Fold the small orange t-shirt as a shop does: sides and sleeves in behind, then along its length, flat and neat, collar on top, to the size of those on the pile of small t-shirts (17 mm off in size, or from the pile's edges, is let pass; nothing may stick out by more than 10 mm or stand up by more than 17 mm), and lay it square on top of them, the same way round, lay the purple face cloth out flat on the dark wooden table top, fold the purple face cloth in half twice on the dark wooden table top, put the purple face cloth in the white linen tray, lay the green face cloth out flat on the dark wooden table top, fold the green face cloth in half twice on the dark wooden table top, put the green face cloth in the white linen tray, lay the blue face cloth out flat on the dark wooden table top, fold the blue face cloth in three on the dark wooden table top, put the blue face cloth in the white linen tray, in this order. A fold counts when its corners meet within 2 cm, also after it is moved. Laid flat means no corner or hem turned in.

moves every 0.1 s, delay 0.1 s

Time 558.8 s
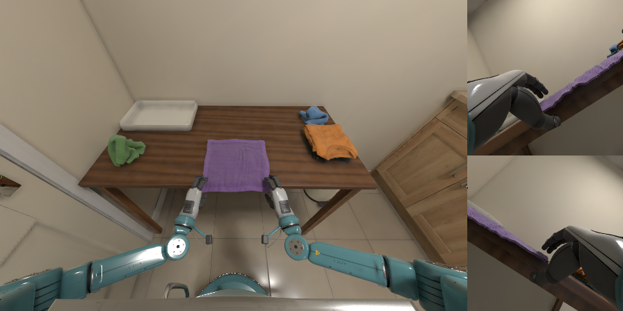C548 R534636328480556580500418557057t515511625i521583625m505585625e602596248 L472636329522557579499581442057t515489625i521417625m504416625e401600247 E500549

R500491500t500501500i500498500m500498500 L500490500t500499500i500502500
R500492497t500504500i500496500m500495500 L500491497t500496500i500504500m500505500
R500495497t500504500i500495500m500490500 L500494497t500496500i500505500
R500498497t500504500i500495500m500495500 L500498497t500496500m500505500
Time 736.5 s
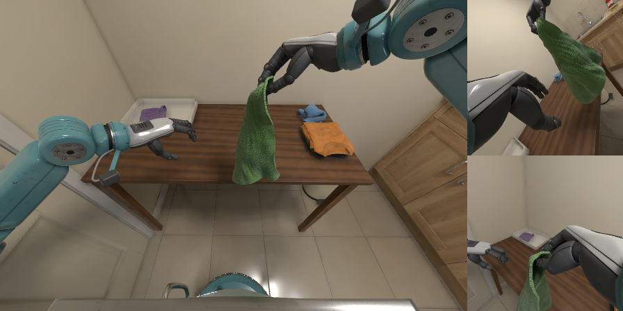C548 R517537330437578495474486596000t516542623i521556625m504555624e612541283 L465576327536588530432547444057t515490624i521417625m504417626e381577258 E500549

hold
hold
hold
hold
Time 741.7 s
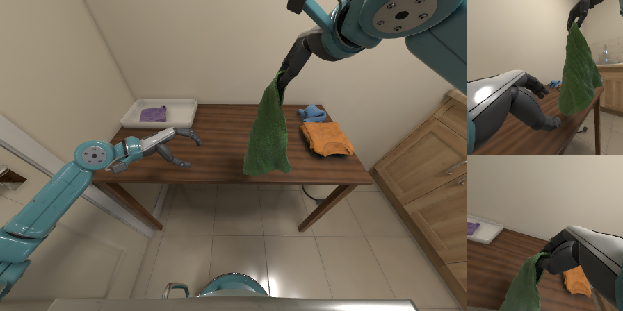C548 R528537338468592524531487594000t516542623i521556625m504555624e602527290 L470586329576565498461543419057t515490624i521417625m504417626e388588252 E500549

R508499506497513494500e488482504 L503509502493493487500
R508499505497512494500e489479502 L503509502494492487500
R508499505497512494500e491478500 L504510502494491488500e508511486
R508499505497512494500e490477499 L504509502494491488500e509510486
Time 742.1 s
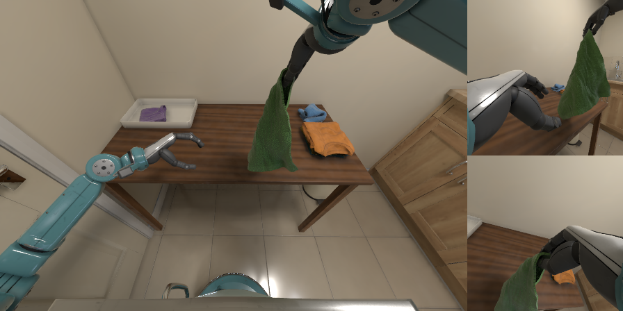C548 R532537340480595524546487588000t516542623i521556625m504555624e598518291 L472589330586550502479540411057t515490624i521417625m504417626e391593247 E500549

R509500505497512494500e489478499 L504509502494491487500e511512486
R508500506497512494500e488480499 L504510502494491487500
R509500506497513494500e488481499 L505510503494491488500
R508499505497513494500e486479498 L505509503494491488500
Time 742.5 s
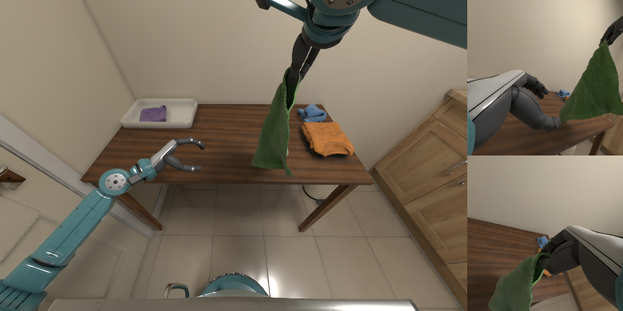C548 R536537343492597522560487579000t516542623i521556625m504555624e593510291 L474593331594534510497534406057t515490624i521417625m504417626e396598241 E500549

R509499505497512494500e487480497 L505509502494491488500
R509500505497512494500e486483498 L505509502494491488500
R509500505497512494500e485484498 L505509503495491488500
R508500505497512495500e484485498 L505509503495492488500
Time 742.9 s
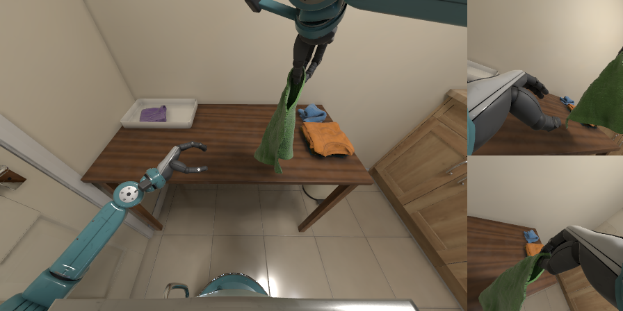C548 R540537344503598519571485569000t516542623i521556625m504555624e588504290 L476595333596521518513526404057t515490624i521417625m504417626e401602237 E500549

R507500504498510496500e487488498 L504508502495493490500
R505499503499507497500e489491499 L503506502496495493500
R503499501499504498500 L502503501498497496500
R501500500 L501501500
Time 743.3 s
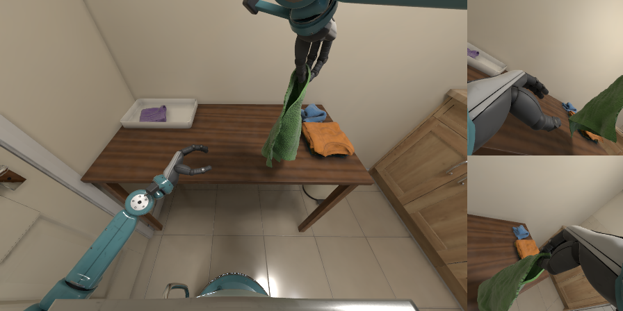C548 R543537346511598515578483559000t516542623i521556625m504555624e582498289 L477598334596509526525518405057t515490624i521417625m504417626e409606233 E500549

hold
hold
hold
hold
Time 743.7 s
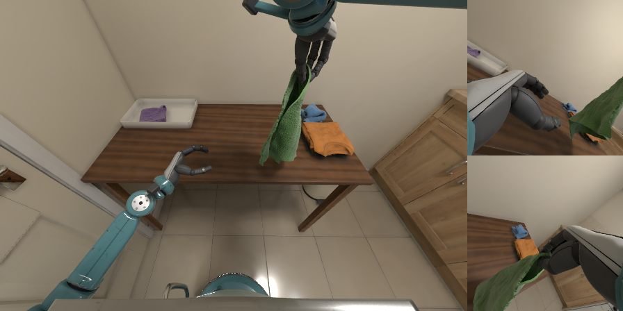C548 R543537346511598515579483559000t516542623i521556625m504555624e582499289 L477598334596509527525517405057t515490624i521417625m504417626e409606232 E500549

hold
hold
hold
hold
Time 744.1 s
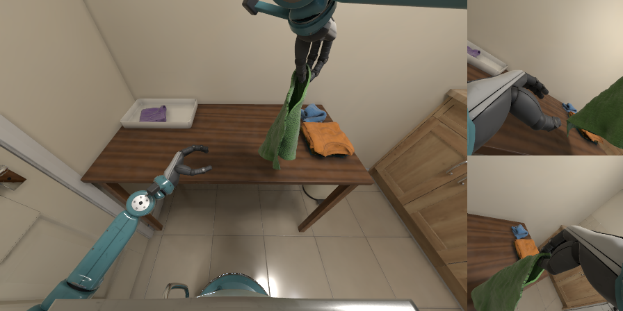C548 R543537346511598515579483559000t516542623i521556625m504555624e582499289 L477598334596509527525517405057t515490624i521417625m504417626e409606232 E500549

hold
hold
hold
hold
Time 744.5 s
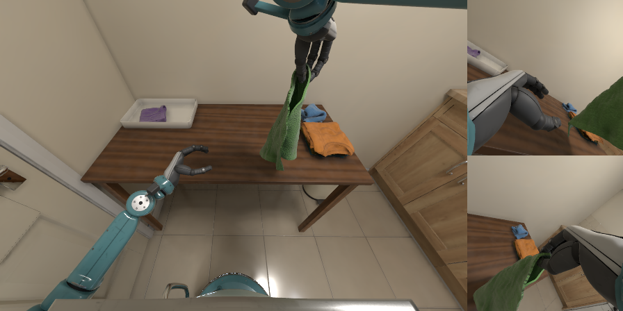C548 R543537346511598515579483559000t516542623i521556625m504555624e582499289 L477598334596509527525518405057t515490624i521417625m504417626e409606232 E500549

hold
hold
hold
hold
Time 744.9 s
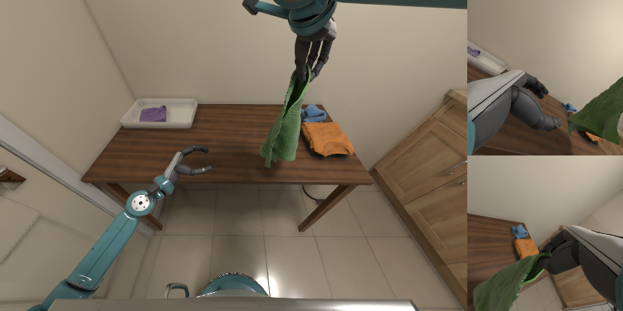C548 R543537346511598515579483559000t516542623i521556625m504555624e582499289 L477598334596509527525517405057t515490624i521417625m504417626e409606232 E500549

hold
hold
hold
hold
